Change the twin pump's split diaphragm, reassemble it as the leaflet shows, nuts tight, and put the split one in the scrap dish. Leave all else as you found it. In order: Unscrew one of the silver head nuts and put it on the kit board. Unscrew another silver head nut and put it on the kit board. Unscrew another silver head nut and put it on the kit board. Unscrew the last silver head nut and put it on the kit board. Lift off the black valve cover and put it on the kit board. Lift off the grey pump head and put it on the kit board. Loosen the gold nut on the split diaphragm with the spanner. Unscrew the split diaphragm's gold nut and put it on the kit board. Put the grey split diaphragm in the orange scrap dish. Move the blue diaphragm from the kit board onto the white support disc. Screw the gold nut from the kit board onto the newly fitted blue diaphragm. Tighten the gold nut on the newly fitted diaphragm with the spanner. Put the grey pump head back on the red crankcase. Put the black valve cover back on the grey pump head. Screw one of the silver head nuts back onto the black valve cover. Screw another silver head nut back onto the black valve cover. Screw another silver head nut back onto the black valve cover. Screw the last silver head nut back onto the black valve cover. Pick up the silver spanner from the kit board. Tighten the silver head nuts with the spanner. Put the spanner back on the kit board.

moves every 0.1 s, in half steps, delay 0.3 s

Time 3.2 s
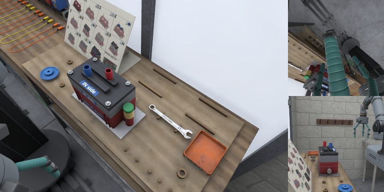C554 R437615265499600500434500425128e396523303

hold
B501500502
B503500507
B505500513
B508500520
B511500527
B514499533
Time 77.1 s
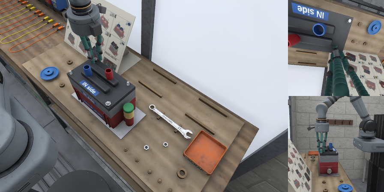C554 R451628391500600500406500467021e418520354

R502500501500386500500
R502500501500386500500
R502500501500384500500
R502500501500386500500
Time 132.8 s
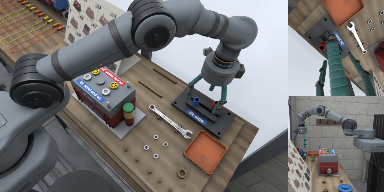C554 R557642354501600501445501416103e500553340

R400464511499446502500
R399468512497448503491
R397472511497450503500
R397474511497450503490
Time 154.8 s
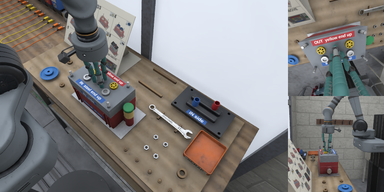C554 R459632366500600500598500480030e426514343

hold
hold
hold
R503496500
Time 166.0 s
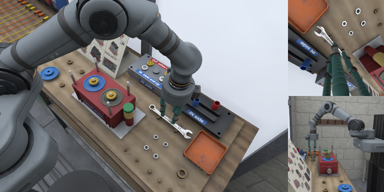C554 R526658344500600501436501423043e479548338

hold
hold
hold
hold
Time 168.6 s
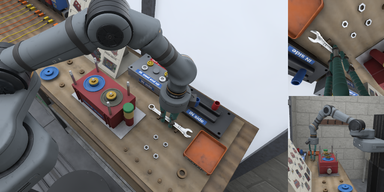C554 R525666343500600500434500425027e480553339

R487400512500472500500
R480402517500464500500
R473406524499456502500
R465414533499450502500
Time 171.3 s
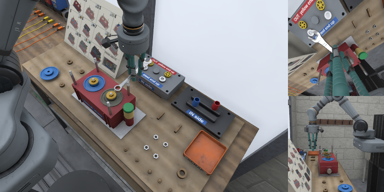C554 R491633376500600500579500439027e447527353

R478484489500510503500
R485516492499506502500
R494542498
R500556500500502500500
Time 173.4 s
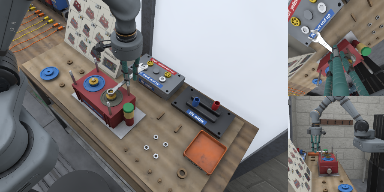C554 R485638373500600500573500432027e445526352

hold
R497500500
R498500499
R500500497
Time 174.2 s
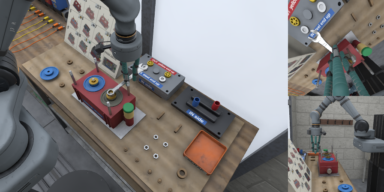C554 R485639373500600500573500432027e445527352

hold
R500500500
hold
hold
R500502500
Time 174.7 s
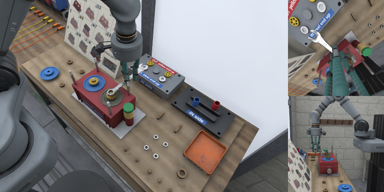C554 R485639373500600500573500432027e445527352

R500504500500498500500
R496504505500492500500
R493502508500486500500
R491500508500484500500
R489500509501482498500
R489500509498480499500
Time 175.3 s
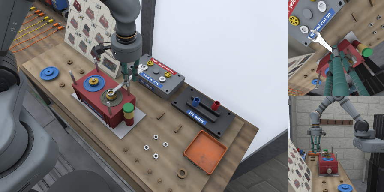C554 R485640374500600500575500434027e445527353

R489500509498482499500
R489500509500482500500
R488500508500482500500
R488500508500482500500
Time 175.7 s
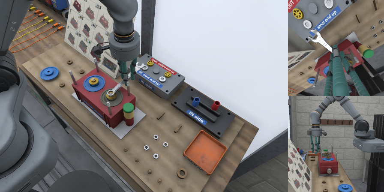C554 R483640375500600500582500442027e444527353

R489500506500484500500
hold
hold
hold
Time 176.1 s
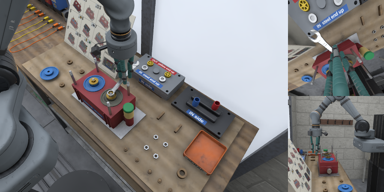C554 R480640377500600500589500454027e443527354

R503500500501502498500
R504496498501504498500
R504484498500504500500
R504470498500504500500
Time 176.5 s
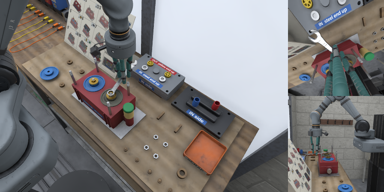C554 R480640377500600500590500457027e442526354

R505454497500512500500
R511440491500524500500
R528430477500546500500
R546426463502568501500
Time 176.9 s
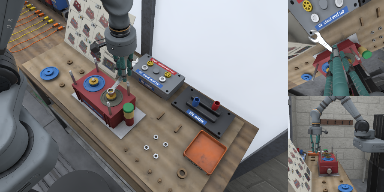C554 R481635377500600500588500453027e441525353

R564434452500578503500
R572450446500576503500e533504478
R580466443500578500500
R580484440498578499500
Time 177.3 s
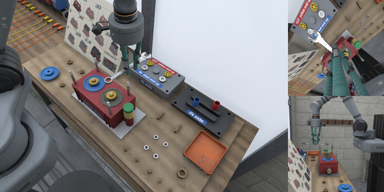C554 R488620371500600501563500422027e439520348

R583506440500578500500
R581530441500576500500
R572552446500570497500
R558570455500562497500
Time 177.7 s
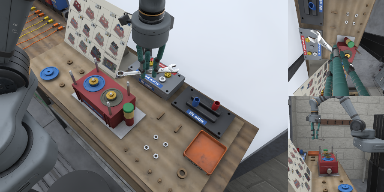C554 R505614358499600500508500400027e449522343

R546584466500554497500
R537592476500546497500
R526600483500540497500
R518600489500532497500
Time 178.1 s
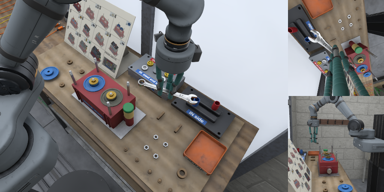C554 R520627347499600500457499410027e465529339

R508600494501518498500e530558500
R504596498501506498500e523560501
R503578500
R499560502500500497500
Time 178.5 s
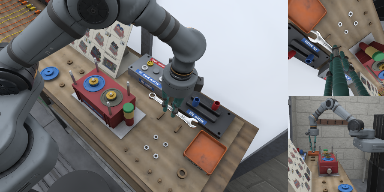C554 R525649343499600500433499425027e475541338

R499540502
R499526502
R499512502
hold
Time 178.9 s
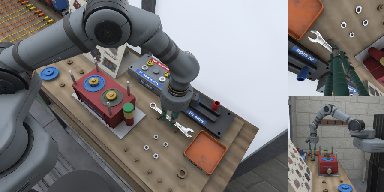C554 R525665343500600500432500427027e480552338

hold
R500498500
hold
hold
R500498500500500500517
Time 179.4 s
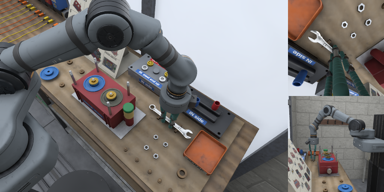C554 R525667343500600500432500426027e481554339

hold
hold
R500498500
hold
R500500500
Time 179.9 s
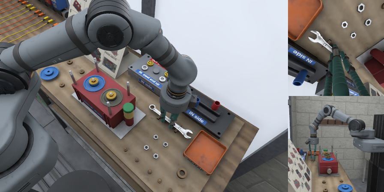C554 R525667343500600500432500427034e481554339

hold
hold
R500482500
R500460500
R496434499500504500500
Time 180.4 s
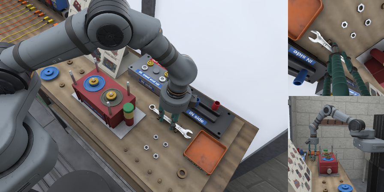C554 R525667343500600500432500426044e481554339

R490416502500510500497
R479408506499520502500
R466408508500530503496
R453414511500538503500
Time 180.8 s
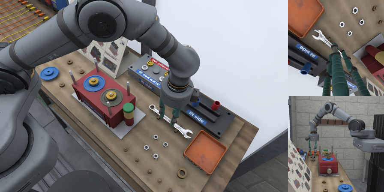C554 R525656343501600500431501428044e478548338

R443420514499540502500
R430430519499542502500
R422440519500546503496
R413450520500548503500
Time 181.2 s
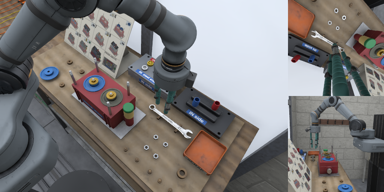C554 R517636345501600500416501446040e467535338

R408460520500548503497
R405474523499550502500
R401486525499554502500
R402504523500556503500
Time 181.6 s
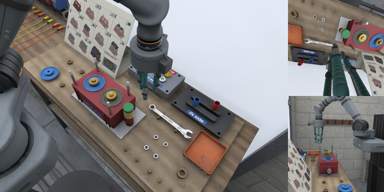C554 R500624349501600500402501478035e449525339

R409518521500556503496
R426536517500552503500
R448548513499544502500
R472546507499526502500e496516505
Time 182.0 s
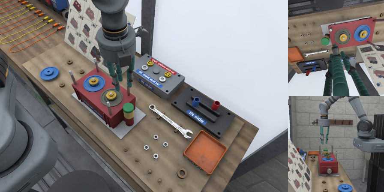C554 R479622354501600500402501519032e431519339

R492534503
R500518500
hold
hold
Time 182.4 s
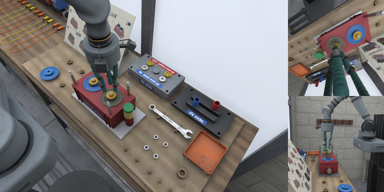C554 R469631357500600499410500544029e425520340

hold
hold
hold
R500500500
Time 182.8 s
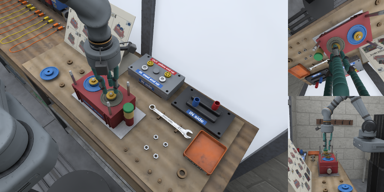C554 R469633357500600500410500544029e426521340

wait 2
R497518500
R497534500
R499536502
R499528502501502498500
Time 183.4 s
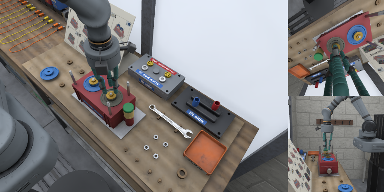C554 R469633357500600500410500544029e426521340

R498516499
hold
hold
R502500501
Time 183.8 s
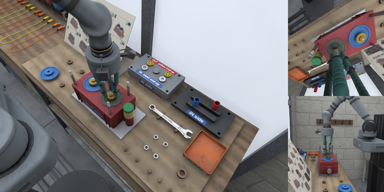C554 R469640357500600500410500544029e429524341

R502500501500500500471
hold
hold
hold
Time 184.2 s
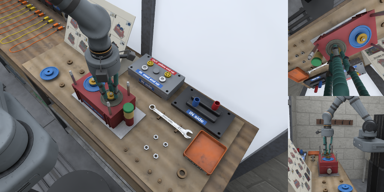C554 R468640357500600500411500545029e430524341

hold
hold
hold
hold
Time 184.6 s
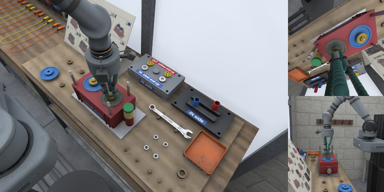C554 R469640357500600500411500545016e430524341

hold
hold
R500500500500490500500
R500500500500478500500
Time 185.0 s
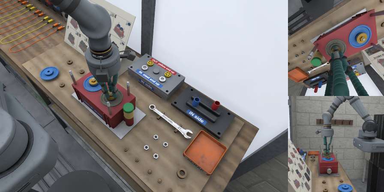C554 R469640357500600500411500545016e430524341

R500500500500464500500
R500500500500448500500
R500500500500430500500
R500500500500414500500
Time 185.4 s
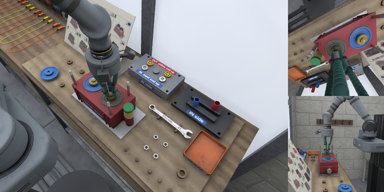C554 R469640357500600500407500538015e430524341

R500500500500404500500
R500500500498396499500
R500500500498394499500e496502499
R500500500498394499506
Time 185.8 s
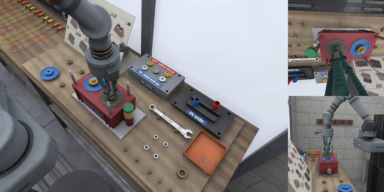C554 R469640357500600500401500488015e430524341

R500500500498394499500
R500500500498392499500
R500500500500392500500
R500500500500392500500
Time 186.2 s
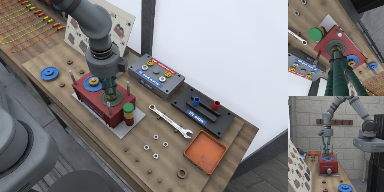C554 R469640357500600500440500420016e430524341

R500500500498394499500
R500500500498394499500e496502499
R500500500498396499500
R500500500498394499500
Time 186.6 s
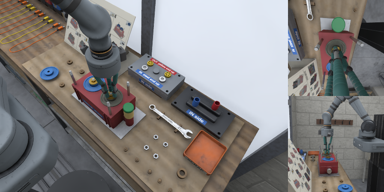C554 R469640357500600501517501401016e431523342

R500500500498392499500
R500500500498392499500
R500500500498394499500
R500500500498394499500
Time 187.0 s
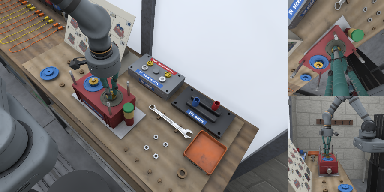C554 R469640357500600500583500444016e430523342

R500500500497394500500e497504500
R500500500497394500500
R500500500498392499500
R500500500500392500500
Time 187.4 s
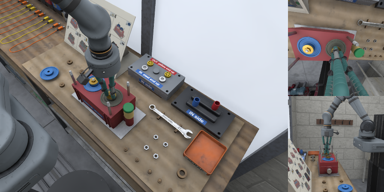C554 R469640357500600501598500522016e431523342

R500500500500394500500
R500500500498400499500
R500500500498438499500
R500500500500478500500
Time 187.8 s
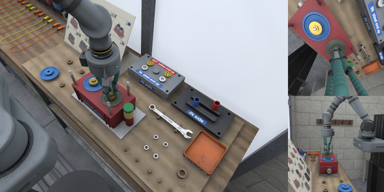C554 R469640357500600500551500586016e431523342

hold
hold
R500498500500510500511
R500498500500526500500
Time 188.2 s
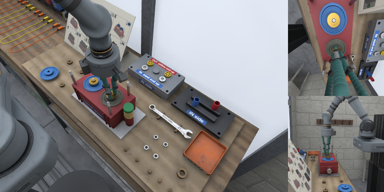C554 R469640357500600500506500600016e431522342

R500496500501564498500
R500496500501600498500
R498498499502614501500e495504496
R500500500502618501500
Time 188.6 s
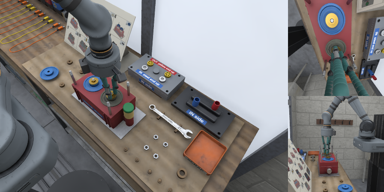C554 R468640357500600500514500599021e431522342

R500500500502618501500
R500498500502618501500
R500500500502618501500
R500500500500618500500
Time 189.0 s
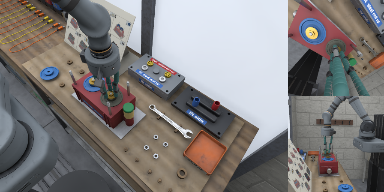C554 R468639357500600500582500557027e430523342

R500500500500618500500
R500500500502618501500e495504496
R500500500502618501500
R500500500502618501500
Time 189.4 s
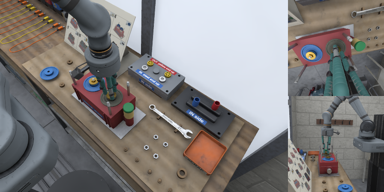C554 R468639357500600500596500472027e430522342

R502500501500618500500
R500500500500618500500
R500500500502618501500
R500500500502618501500
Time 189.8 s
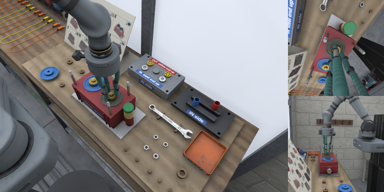C554 R468639357500600500537500407027e430523342

R500500500500616500500e494502498
R500500500500618500500
R498500499500618500500
R500500500500616500500
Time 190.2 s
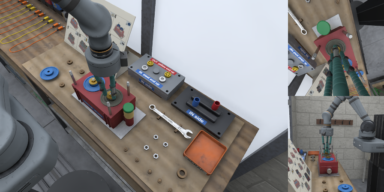C554 R468639357499600500451500413027e430523342

R502500501500618500500
R500500500500614500500
R500502500500590500500
R500504500500562500485e498506499
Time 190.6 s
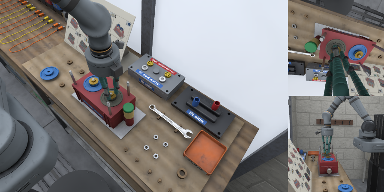C554 R468639357500600500401500484027e430523341

R500504500500536500500
R500502500501512498500
R500502500500460500500
R500502500500410500500
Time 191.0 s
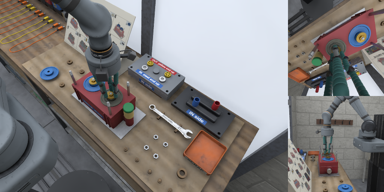C554 R469640357500600500414500551026e430524341

R500500500500388500500
R500500500498384499500
R500500500498384499500e497500500
R500500500500384500500
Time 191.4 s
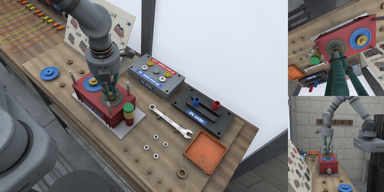C554 R469640357500600500404500526016e430524341

R500500500500384500500
R500500500498386499500
R500500500498386499500
R500500500500384500500e501504498
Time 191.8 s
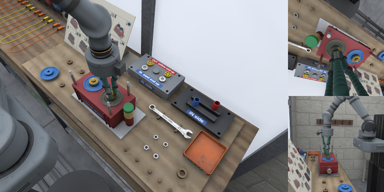C554 R469640357500600500419500442016e430524341

R500500500500384500500
R500500500498384499500
R500500500498386499500
R500500500498386499500
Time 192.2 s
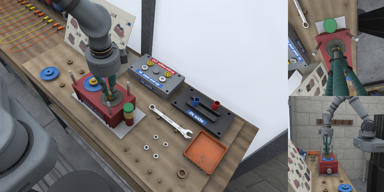C554 R469640357500600500492500400016e430523341

R500500500498384499500
R500500500500384500500e497502497
R500500500500384500500
R500500500498384499500
